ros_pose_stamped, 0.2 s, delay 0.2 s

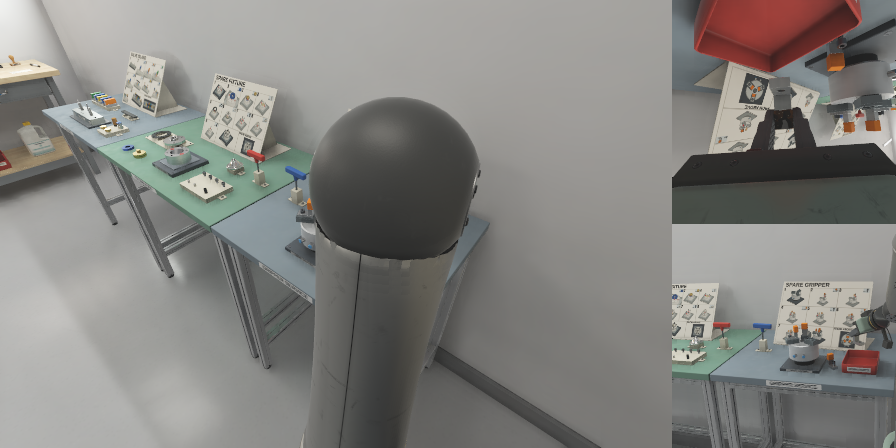R 266 -437 124, 62 -58 -53, 68 73 0, 21. Camera -12 84 607, 51 -60 -61, -76 -65 0
pose: {position: {x: 0.2658, y: -0.4371, z: 0.1242}, orientation: {x: 0.321, y: 0.813, z: -0.180, w: 0.450}}
gripper: {position: 0.0207}

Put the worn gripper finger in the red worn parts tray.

pose: {position: {x: 0.2549, y: -0.4400, z: 0.0906}, orientation: {x: 0.336, y: 0.808, z: -0.186, w: 0.446}}
gripper: {position: 0.0000}
